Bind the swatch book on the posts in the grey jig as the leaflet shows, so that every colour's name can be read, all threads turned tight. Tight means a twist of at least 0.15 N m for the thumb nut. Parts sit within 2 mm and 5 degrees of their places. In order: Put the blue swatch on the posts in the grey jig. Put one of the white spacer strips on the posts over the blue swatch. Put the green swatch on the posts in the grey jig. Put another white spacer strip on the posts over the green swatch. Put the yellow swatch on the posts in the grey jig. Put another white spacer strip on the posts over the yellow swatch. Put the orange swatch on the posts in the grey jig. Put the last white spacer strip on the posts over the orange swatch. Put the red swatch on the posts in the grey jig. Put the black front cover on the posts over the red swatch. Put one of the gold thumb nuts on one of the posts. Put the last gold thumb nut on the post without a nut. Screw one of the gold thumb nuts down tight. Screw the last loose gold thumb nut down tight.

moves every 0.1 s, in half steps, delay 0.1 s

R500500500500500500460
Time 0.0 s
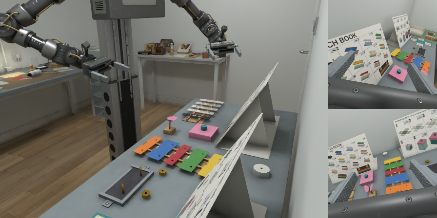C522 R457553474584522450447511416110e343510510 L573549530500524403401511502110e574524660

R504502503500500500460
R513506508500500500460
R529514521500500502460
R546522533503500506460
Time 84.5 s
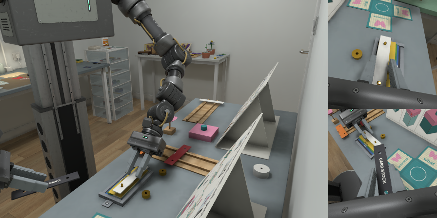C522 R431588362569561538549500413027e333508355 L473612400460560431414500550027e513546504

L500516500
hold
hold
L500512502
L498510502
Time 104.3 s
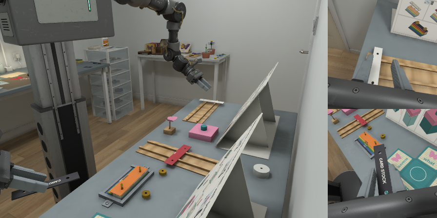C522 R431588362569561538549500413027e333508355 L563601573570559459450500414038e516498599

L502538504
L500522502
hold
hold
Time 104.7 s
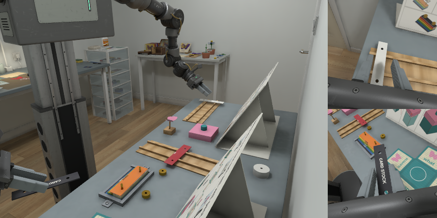C522 R431588362569561538549500413027e333508355 L563608574570559460450500413038e514506598

hold
L506510497
L511522495
L509532495
L506534497
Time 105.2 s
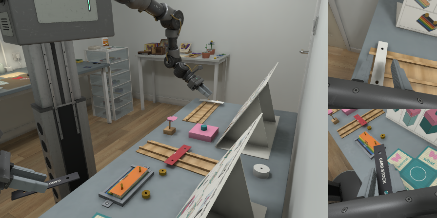C522 R431588362569561538549500413027e333508355 L564610574570559460450500413038e513509597

L504528498
L502518500
L500508500
hold
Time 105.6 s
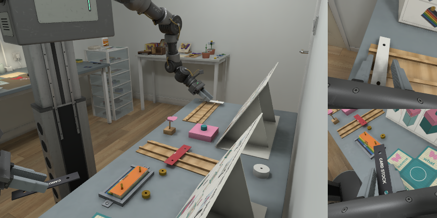C522 R431588362569561538549500413027e333508355 L565616573570559460451500413038e511515596

hold
L498500500500498500483
hold
hold
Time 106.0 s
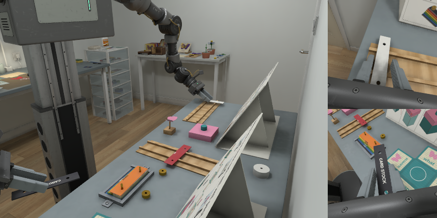C522 R431588362569561538549500413027e333508355 L565617573571559460451500413029e511515596

hold
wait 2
L500488500
L500474500
L498450496500502500500
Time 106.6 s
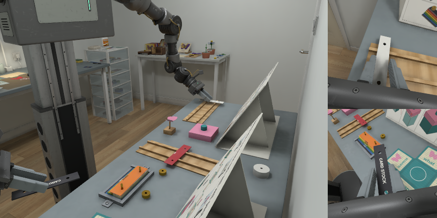C522 R431588362569561538549500413027e333508355 L565616573571559461451500413027e511514596

L495430489
L491422475500506500500
L481430460500510500500
L470450433500518500500
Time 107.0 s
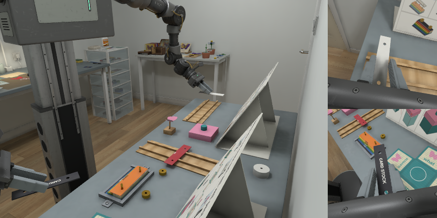C522 R431588362569561538549500413027e333508355 L563601570569559459449500414027e518497598

L459470410500524500500
L453486399498526500500
L449494397498528500500
L449500395498528500500
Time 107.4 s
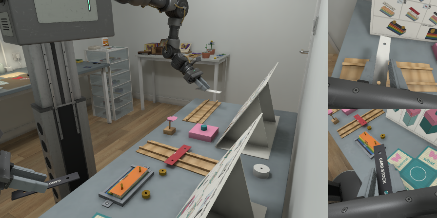C522 R431588362569561538549500413027e333508355 L556595554563559450438501422027e520494597

L449502394500528500500
L449502395500528500500
L449502395500528500500
L449500397498528500500
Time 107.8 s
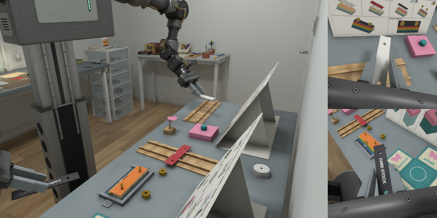C522 R431588362569561538549500413027e333508355 L544595532552559438423501436027e520498596

L449500399498528502500
L447502400500528502500
L449502399500528500500
L449502399500528500500e509538473
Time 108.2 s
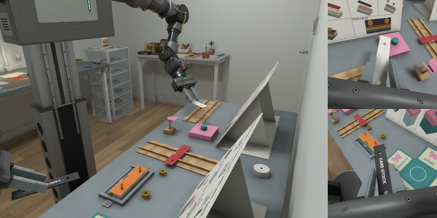C522 R431588362569561538549500413027e333508355 L533595510538559429412500453027e520504593

L447502400500528502500e512540466
L447500400500528502500
L447500400500528500500
L447500400500528500500
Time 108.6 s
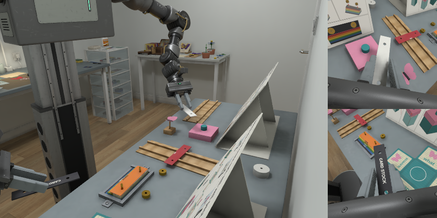C522 R431588362569561538549500413027e333508355 L521596488523559422404500472027e521513587

L448500402500528500500
L449500399500528500500
L449502399500528500500
L448502402500526502500
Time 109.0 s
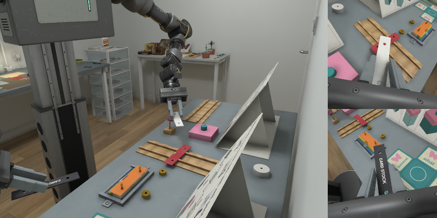C522 R431588362569561538549500413027e333508355 L510596467507559419400501492027e523524576

L448500402500526502500
L448500404500528500500e517534409
L448500402500528500500
L448500402502528500500
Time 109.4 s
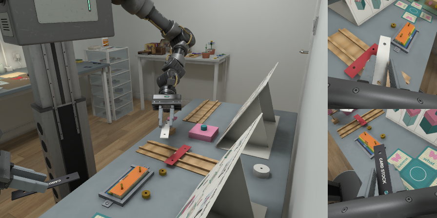C522 R431588362569561538549500413027e333508354 L498596446490558419401500512027e525534558

L448502402502528500500
L448502404500528500500
L448500406500526500500
L448502404500526500500
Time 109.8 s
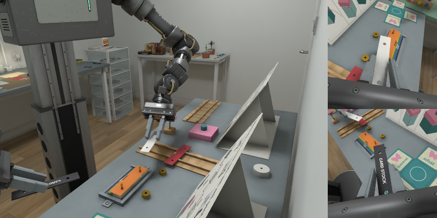C522 R431588362569561538549500413027e333508354 L487597425474559423405500532027e526539536

L452510409500522500500
L458518421500516500500
L468526439500510500500
L481536464
